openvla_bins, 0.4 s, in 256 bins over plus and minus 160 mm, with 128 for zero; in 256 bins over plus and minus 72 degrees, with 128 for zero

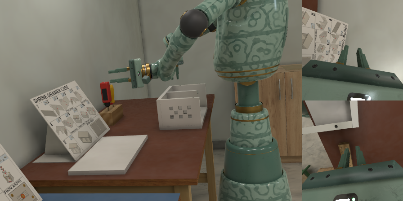R 137 -133 2068, 11 97 22, -99 8 14, 19. L -154 -96 1429, -99 13 0, -12 -97 -20, 26. Base. Camera 1297, -11 -97 -21

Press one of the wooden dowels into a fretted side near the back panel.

128 128 128 128 128 128 45 128 128 128 128 128 128 60 123 119 118
